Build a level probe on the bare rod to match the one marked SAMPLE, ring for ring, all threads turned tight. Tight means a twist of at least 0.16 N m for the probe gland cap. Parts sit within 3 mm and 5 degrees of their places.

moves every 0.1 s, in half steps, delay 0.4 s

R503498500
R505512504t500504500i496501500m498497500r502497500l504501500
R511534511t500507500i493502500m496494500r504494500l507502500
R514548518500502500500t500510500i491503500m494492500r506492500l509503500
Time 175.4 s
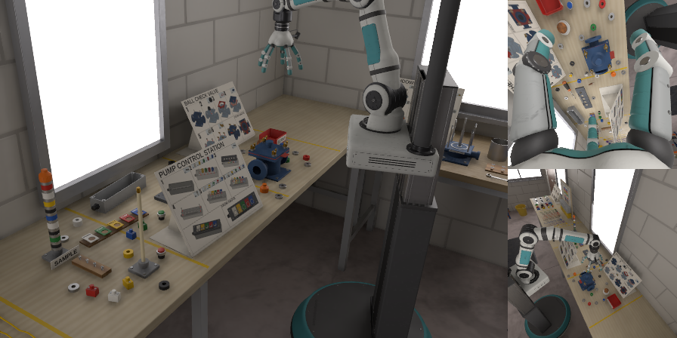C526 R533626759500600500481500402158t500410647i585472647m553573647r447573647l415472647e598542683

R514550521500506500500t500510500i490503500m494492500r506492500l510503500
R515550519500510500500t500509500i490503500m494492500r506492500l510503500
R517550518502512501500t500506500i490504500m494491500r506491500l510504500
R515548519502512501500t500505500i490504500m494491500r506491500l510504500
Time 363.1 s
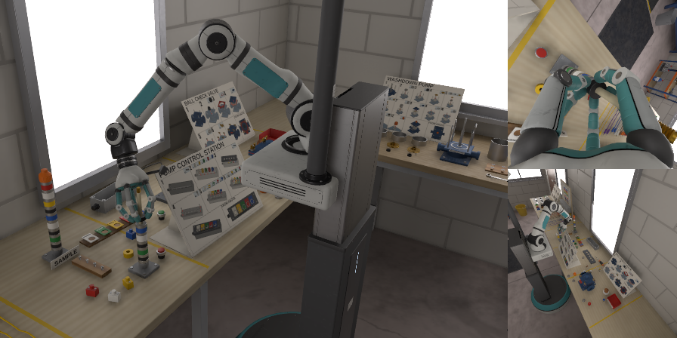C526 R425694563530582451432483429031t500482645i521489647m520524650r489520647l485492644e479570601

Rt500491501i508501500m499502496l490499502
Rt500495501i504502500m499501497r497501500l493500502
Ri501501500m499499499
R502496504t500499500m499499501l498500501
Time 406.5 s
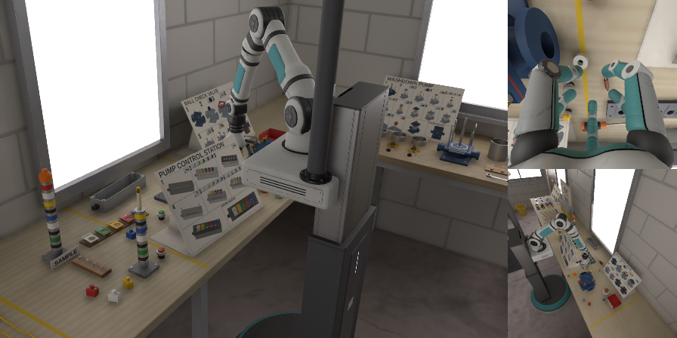C526 R492721712502600502400502492059t500463646i535488646m522530646r478530647l464488647e514569668

R506534505
R503526502
R501520496
R492510491
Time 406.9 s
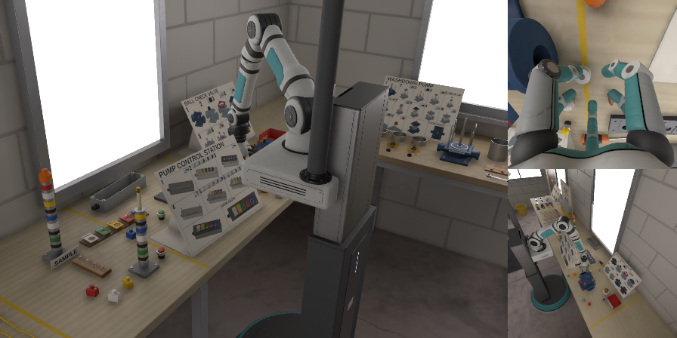C526 R495731712504600503400504491059t500463646i535488646m522530646r478530647l464488647e513576673

R485502486
R482498484
R483496482
R490498487
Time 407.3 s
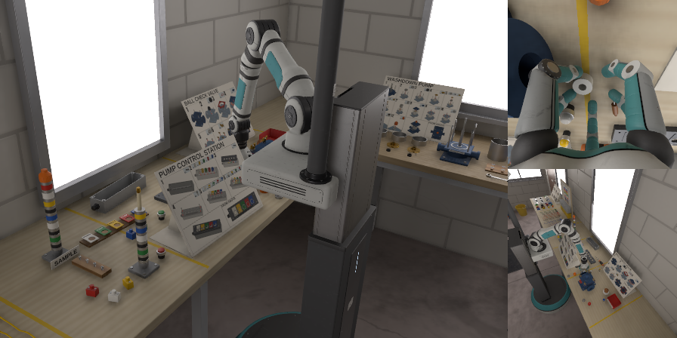C526 R496736712504600503400504491059t500463646i535488646m522530646r478530647l464488647e512580675

R501498498t500501500i499501500m499499500r501499500l502501500
R517500513496500505500t500504500i496502500m497496500r503496500l505502500
R530502523494500508500
R524504518495500506500t500504500i496501500m497496500r503496500l505502500
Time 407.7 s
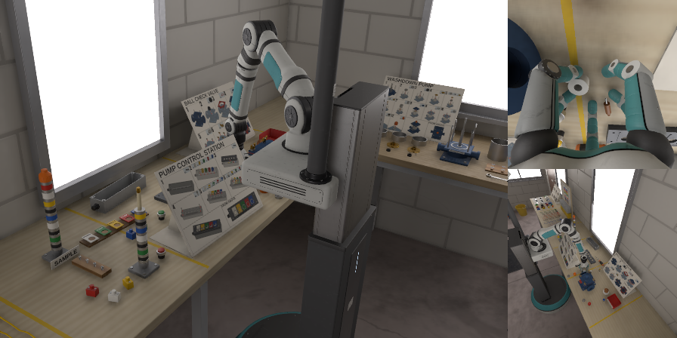C526 R492736709504600503400504491059t500463646i535488646m522530646r478530647l464488647e509580674

R508504506t500504500i496501500m497496500r503496500l505502500
Rt500504500i496501500m497496500r503496500l505501500
R501502496t500504500i496501500m497496500r503496500l505502500
Rt500504500i496501500m497496500r503496500l505502500
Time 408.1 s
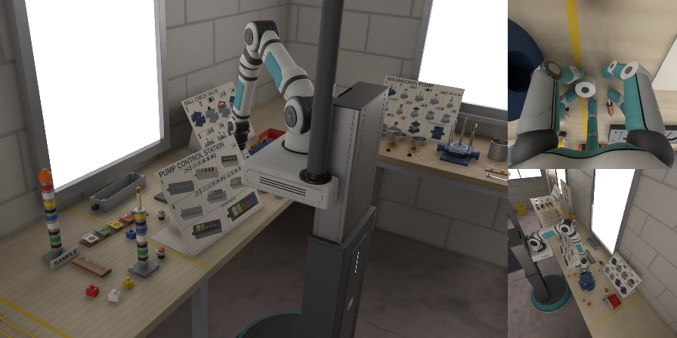C526 R496737712500600500400500491051t500466646i532490646m520527646r481527647l468490647e514581677

Rt500504500i496501500m497496500r503496500l505502500
Rt500504500i496501500m497496500r503496500l505502500
Rt500504500i496502500m497496500r503496500l505502500
Rt500504500i496502500m497496500r503496500l505502500
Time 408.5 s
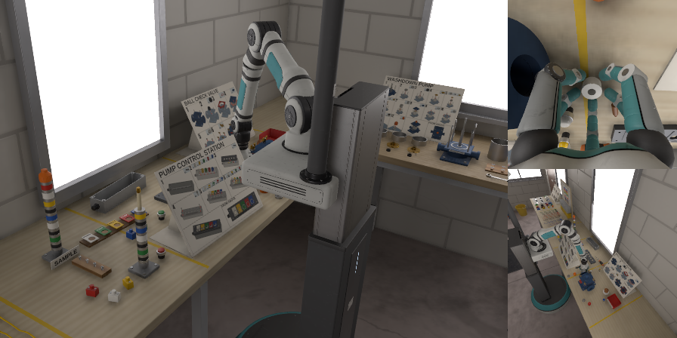C526 R496737713500600500400500491041t500471646i528491646m517523646r484523647l474491647e514581677

Rt500504500i496502500m497496500r503496500l505502500
Rt500502500i496501500m500499500r503496500l501500500
R502504497t500499500i500499500r503495500
R502500497t500503498i495501497m497495497r503496497l506502497
